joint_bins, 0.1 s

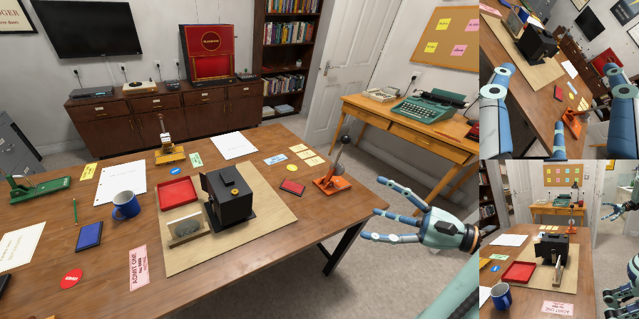R joints 92 19 127 68 100 -79, 188 -290 1025, 90 36 -24, 42 -87 26, 142, tips 0 -82 147, 71 41 147, -71 41 147. Torso joints 167. Base. Camera 58 172 1431, 72 -35 -60, -43 -90 0

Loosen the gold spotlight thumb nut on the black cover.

126 121 131 129 124 131 255 128 132 128 124 126 128 132 126 128 128 128 128 128
